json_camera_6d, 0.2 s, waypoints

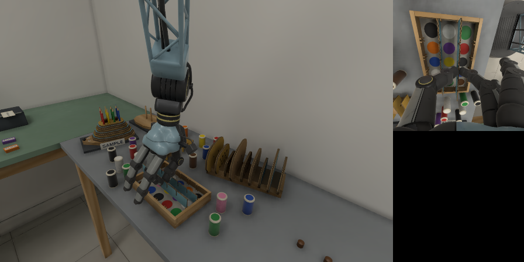R -98 137 608, -14 91 39, -69 20 -70, 0, tips 0 -12 175, 30 100 175, 0 9 178, -30 95 176. Base. Camera 477, 2 -89 -45
{"arm": {"position": [-0.098, 0.137, 0.608], "rotation": [0.715, 0.364, -0.597, -0.686, 0.199, -0.700], "gripper": 0.000, "thumb": [0.000, -0.012, 0.175], "index": [0.030, 0.100, 0.175], "middle": [0.000, 0.009, 0.178], "ring": [-0.030, 0.095, 0.176]}, "base": [0.000, 0.000, 0.000]}

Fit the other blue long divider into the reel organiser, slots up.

{"arm": {"position": [-0.098, 0.139, 0.610], "rotation": [0.710, 0.350, -0.611, -0.694, 0.198, -0.692], "gripper": 0.000, "thumb": [0.000, -0.002, 0.172], "index": [0.030, 0.100, 0.175], "middle": [0.000, -0.004, 0.172], "ring": [-0.030, 0.096, 0.176]}, "base": [0.001, 0.000, 0.000]}
